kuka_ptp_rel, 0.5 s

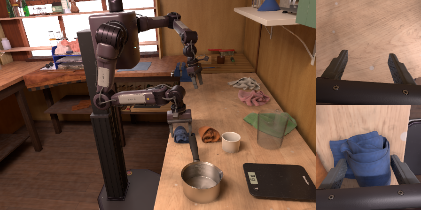R joints -18 -2 6 117 6 -95 78, 367 -266 910, 6 0 -100, -100 0 -6, 75. L joints 90 41 -106 112 -64 -16 133, 465 113 1021, 24 -11 -96, -42 -91 0, 68. Torso joints 875. Base. Camera 408 -1233 1514, -13 90 -42, 99 11 -7

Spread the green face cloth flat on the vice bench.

R: PTP_REL {A1 -1.28, A2 -1.41, A3 0.65, A4 3.11, A5 0.02, A6 2.49, A7 -1.17}
